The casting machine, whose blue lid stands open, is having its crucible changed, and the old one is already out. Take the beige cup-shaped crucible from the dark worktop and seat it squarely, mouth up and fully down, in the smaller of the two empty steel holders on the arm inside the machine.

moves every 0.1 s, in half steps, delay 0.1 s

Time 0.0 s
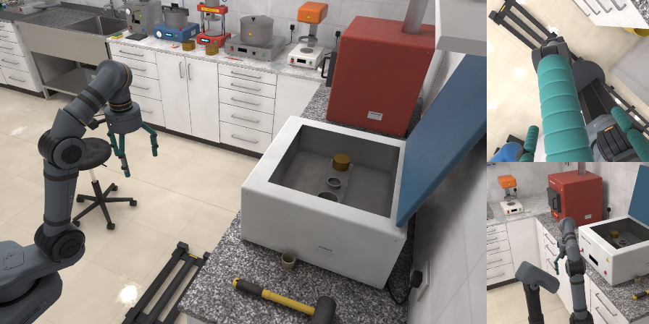C538 R417672471499600500587501451128e388632433

hold
E510500
E534502
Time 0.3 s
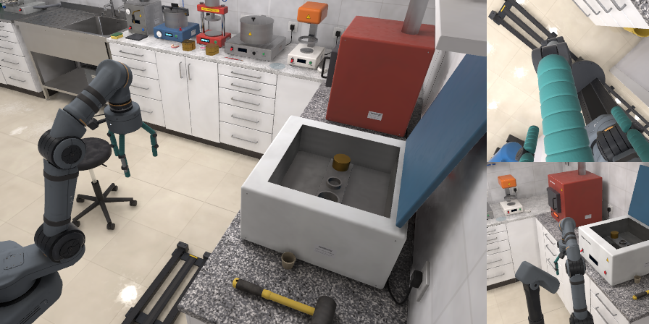C538 R417672471499600500587501451128e388632433

E568503
E598505
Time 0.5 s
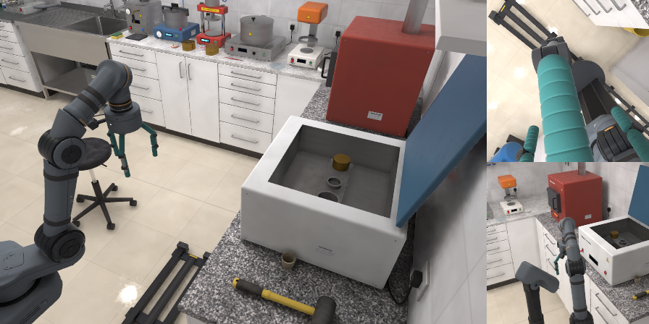C538 R417672471499600500587501451128e388632433

E615506
E615506
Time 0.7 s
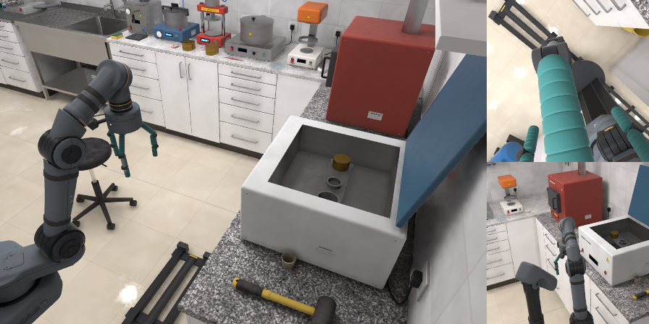C538 R417672471499600500587501451128e388632433

E598505
E566503
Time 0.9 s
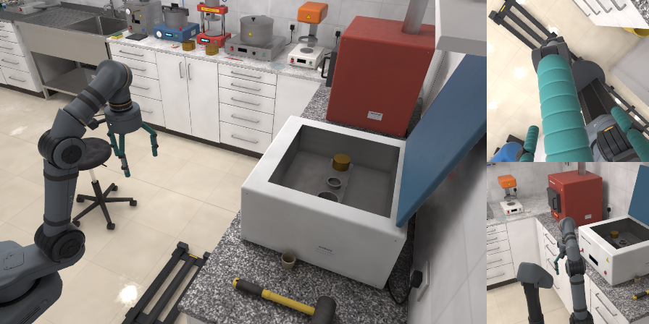C538 R417672471499600500587501451128e388632433

hold
hold
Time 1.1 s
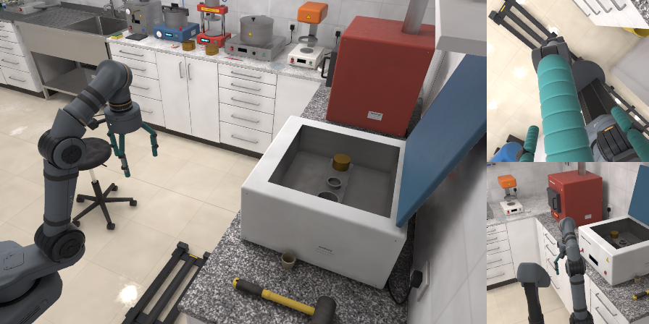C538 R417672471499600500587500451128e388632433

hold
hold
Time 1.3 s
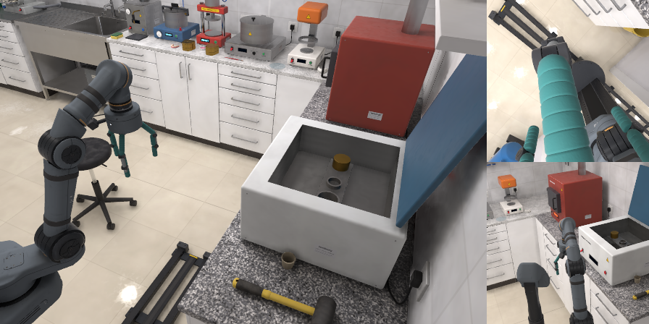C538 R417672471499600500587500451128e388632433

hold
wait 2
R500496500
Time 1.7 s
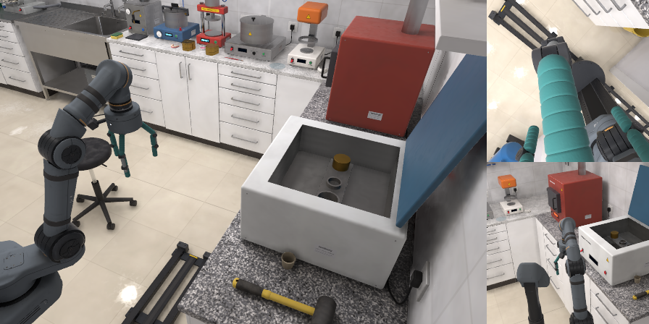C538 R417672471499600500587500451128e388632433

R500486500e500486500
R500474500e500470497
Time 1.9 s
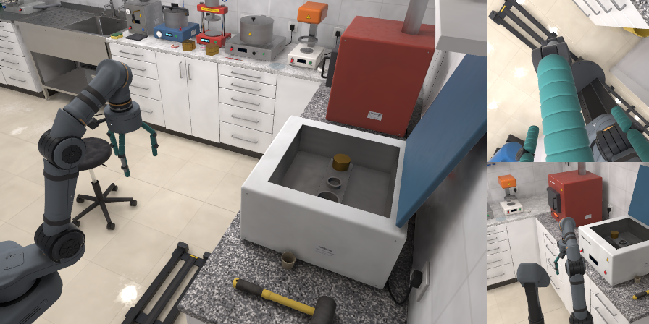C538 R417671471499600500587501451128e388631433

R501460498e500462500
R500450500e500460510
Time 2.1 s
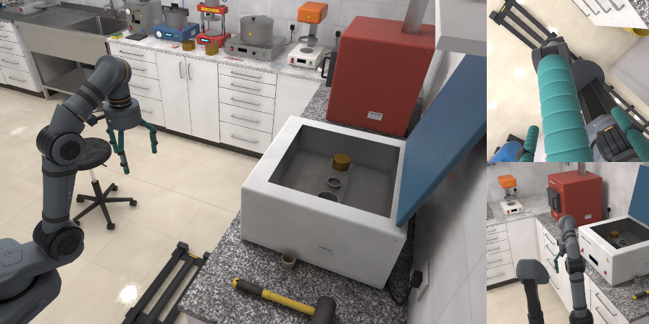C538 R417666471499600500587501451128e388627433

R499446502e488456516
R500450503e489454511
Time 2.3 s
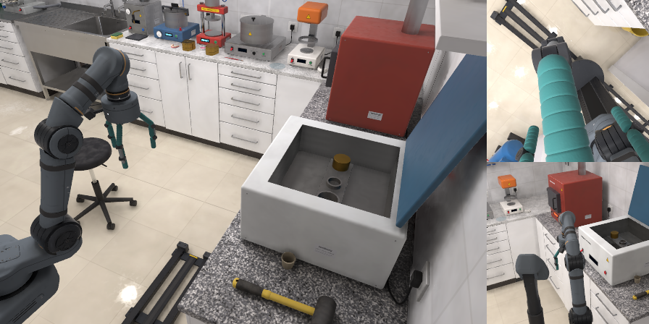C538 R417660471499600500587501450128e386622435

R499456502e500458500
R501456498e501458498
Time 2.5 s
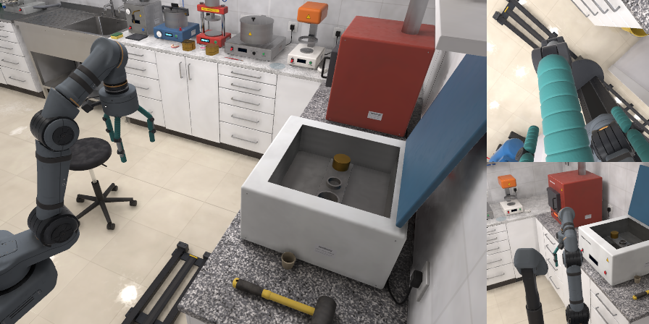C538 R416655471499600500587501451128e386617435

R502456497e501458498
R499456502e500456500
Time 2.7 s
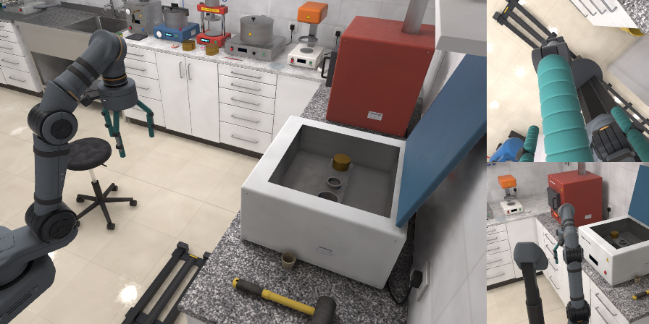C538 R417652471499600500587501451128e386614435

R499454502e496456502
R500454500e497456500
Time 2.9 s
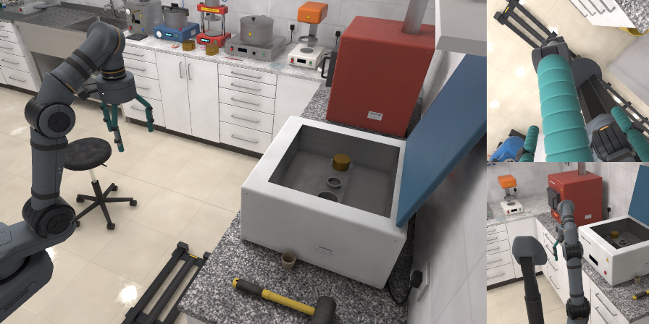C538 R417647471499600500587501451128e386609435

R502456501e505458497
R502456501e504458498
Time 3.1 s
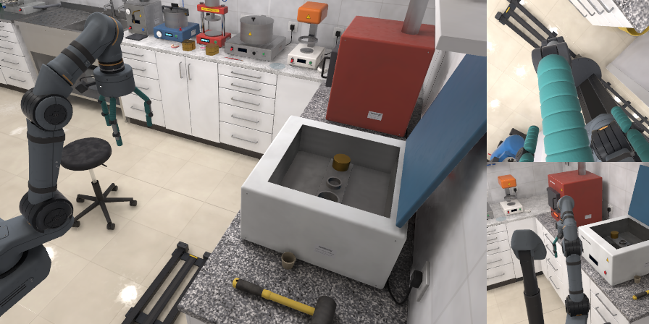C538 R417641471500600500587500451128e386602435

R501456498e502458497
R499462502e507458491
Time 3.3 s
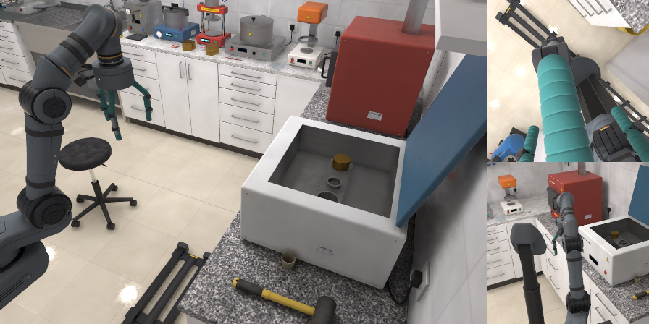C538 R417637471499600500587500450128e387599435

R500474500e507464485
R501486498e503480490
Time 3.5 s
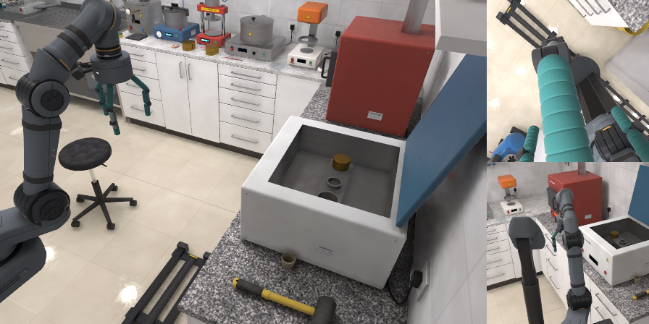C538 R416633471499600500587500451128e387595434

Re500494497
hold
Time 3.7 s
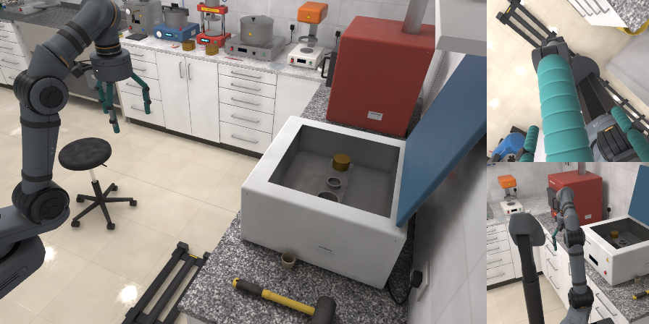C538 R417632471499600500587500451128e388592433

hold
hold
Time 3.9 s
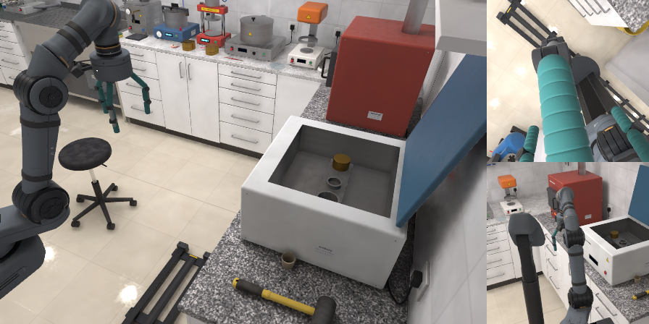C538 R416632471499600500587500451128e388592433

R501500498
B502500498
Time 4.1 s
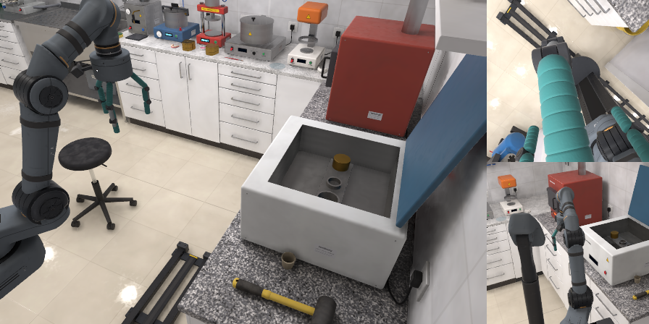C538 R417632471499600500587501451128e388592433

B506501494
B511501488
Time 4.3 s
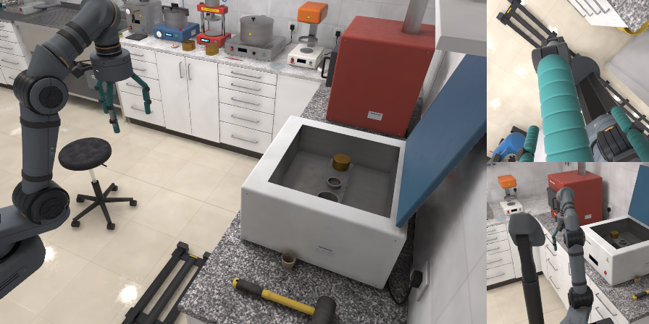C538 R418632471499600500587501450128e388592434

B517501481
B523503474
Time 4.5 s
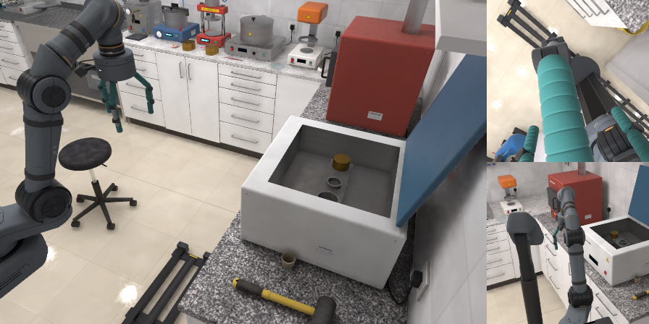C538 R421632472500600500585500448128e391592435

B529504468
B534505463
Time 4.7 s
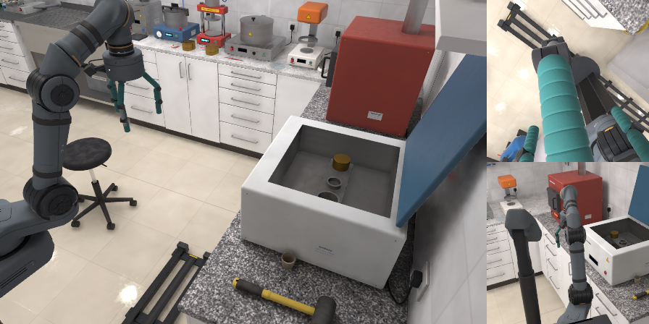C538 R426632473499600500583501445128e393592436

B539507458
B545509453
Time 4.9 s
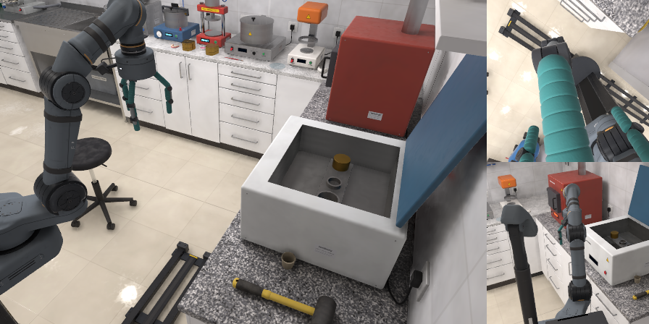C538 R437632475499600500579501438128e402592442

B549512449
B553515445
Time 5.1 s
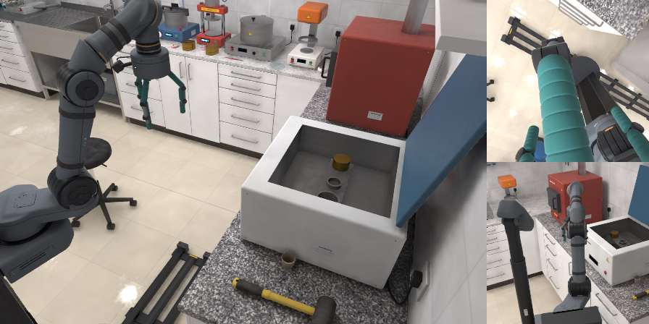C538 R447632477499600500574501432128e410592447

B556518442
B559523439
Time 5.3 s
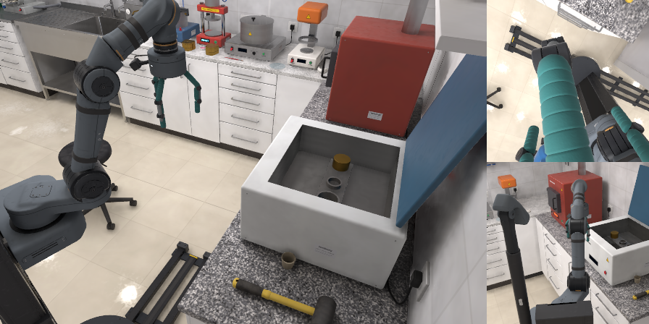C538 R458632480499600500567501426128e419592453

B561526436
B562530434
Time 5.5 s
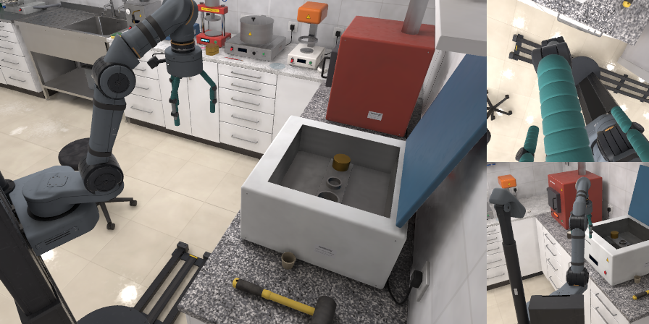C538 R466632482499600500562501421128e423592456

B561535433
B560537432
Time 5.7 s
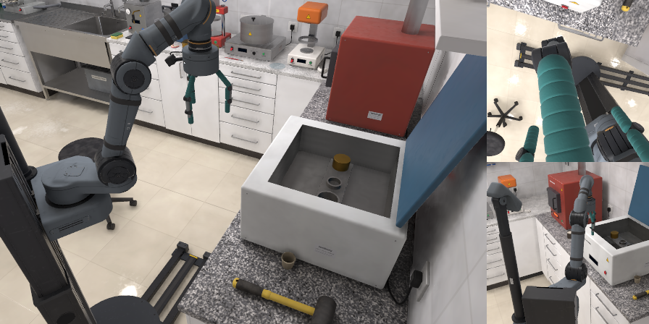C538 R480632484499600500551501414128e436592466

B558540433
B555544433
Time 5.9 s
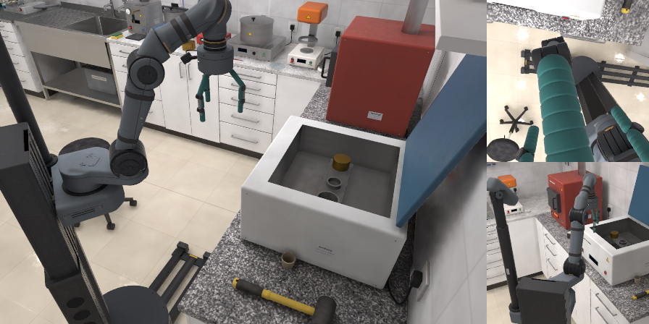C538 R487632486499600500544501410128e440592469

B552545434
B548546436
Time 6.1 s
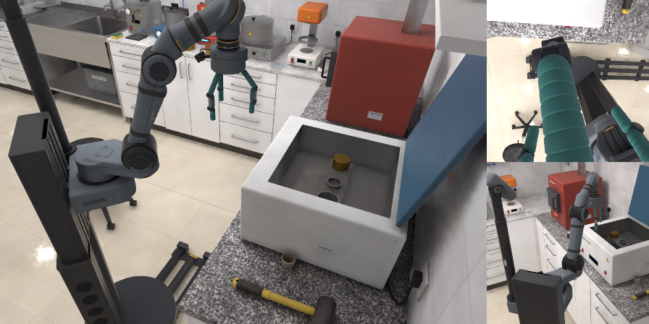C538 R497632488499600501532501405128e450592479

B543546439
B539545442
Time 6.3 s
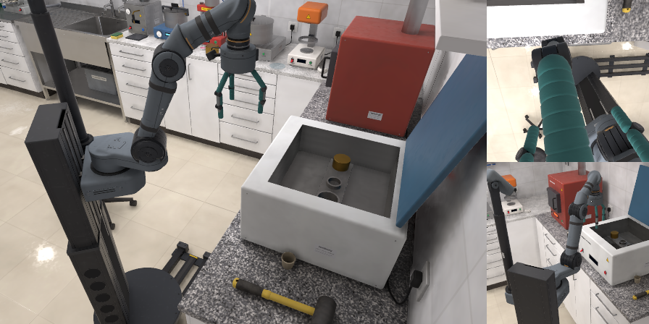C538 R504632489499600501523501403128e456592484

B534544445
B529542449
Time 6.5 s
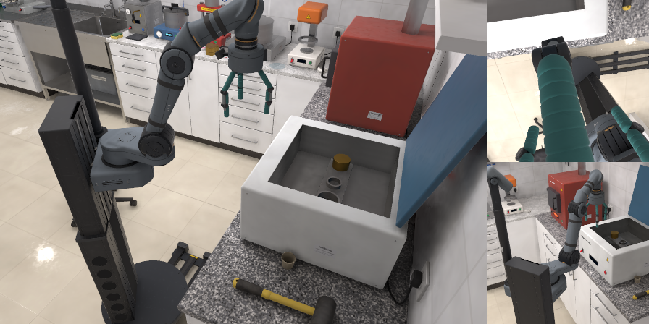C538 R507632490499600501516501401128e458592487

B524538453
B520534458
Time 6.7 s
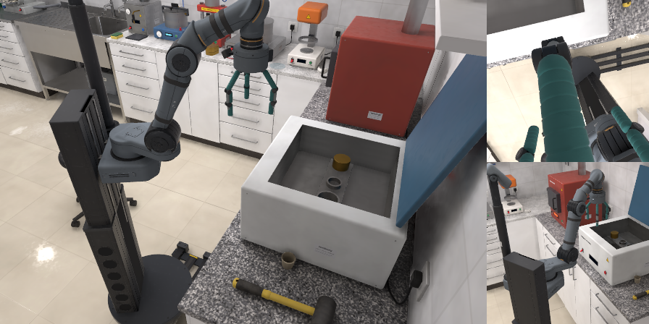C538 R510632491499600501509501400128e462592491

B517530464
B513526469
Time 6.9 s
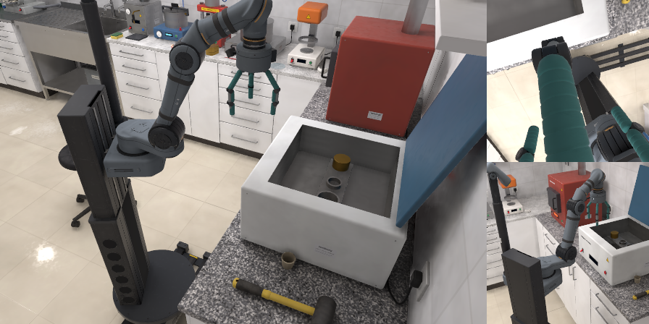C538 R512632490500600501502501400128e464592495

B509521475
B507516481
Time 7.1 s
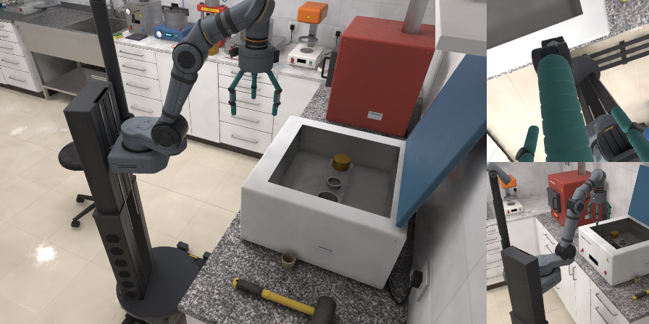C538 R514632491500600501497501400128e466592498

B505511488
B502505494
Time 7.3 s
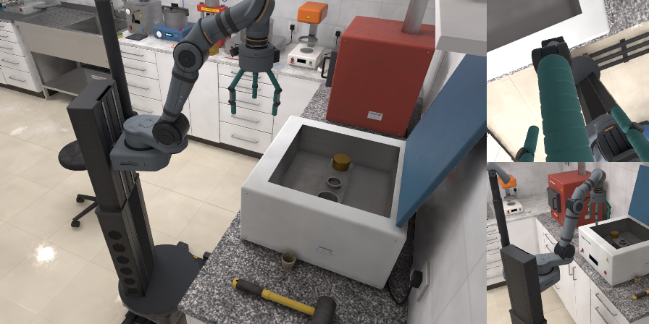C538 R514632491500600501495501400128e467592499

hold
hold
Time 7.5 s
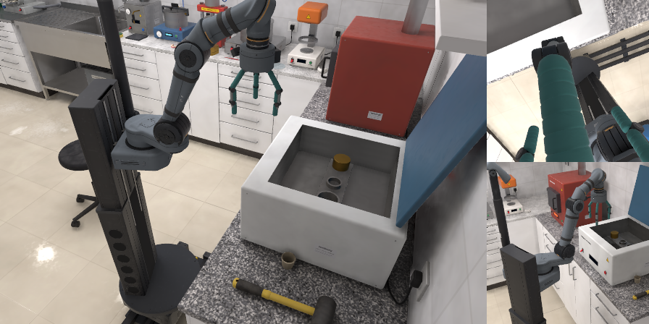C538 R514632491500600500495500400128e467592500

hold
hold
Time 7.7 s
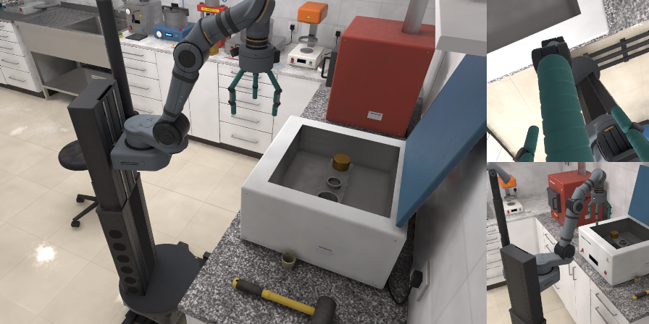C538 R514632490500600501495501400128e467592499

R501502497500500500495
R503514479501494497500
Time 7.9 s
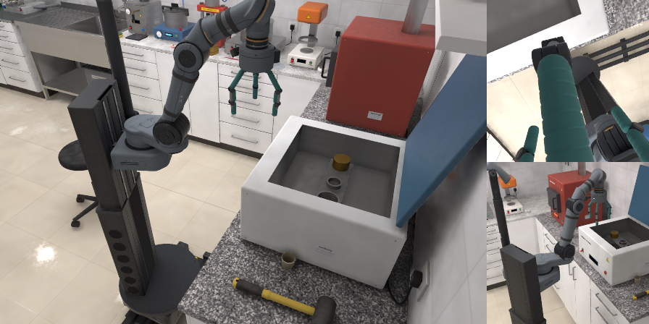C538 R514632490500600500495500400128e467592499

R507526455502490495486
R512538432504486494500
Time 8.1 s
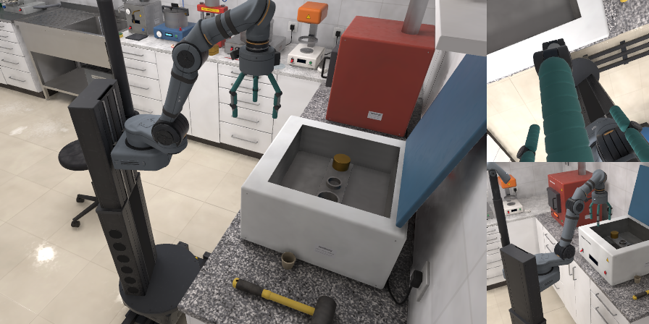C538 R515635486501600501499501400117e465592496

R515546420505482491489
R516550417505480491500
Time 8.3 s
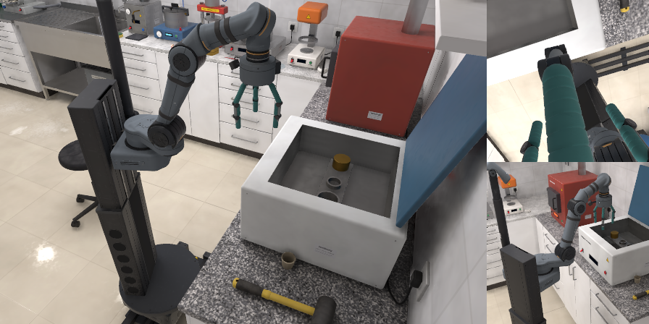C538 R516639479502600502504502400113e465592494

R515550415504480489486
R516550413504480489500
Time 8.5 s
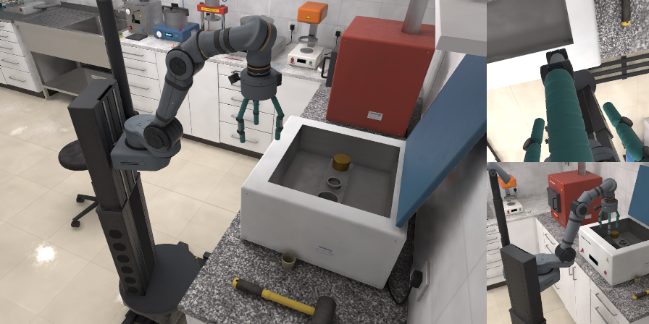C538 R518645470505600505512504401105e464593488

R516550411504480489486
R516550413502478490500
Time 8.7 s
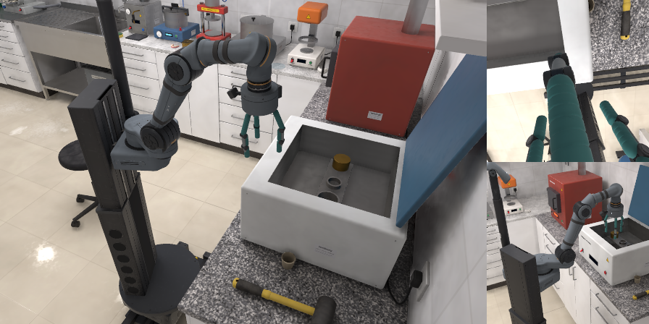C538 R520652459509599508521506402093e464596479

R516552413501478488484
R516554415503478488500
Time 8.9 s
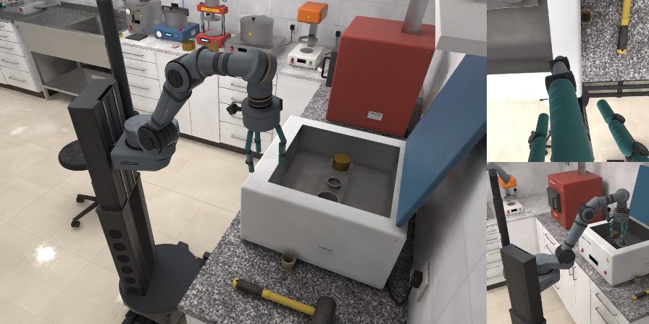C538 R521656452510599509528506404087e465597476

R515556418505476487479
R517560423505472487500
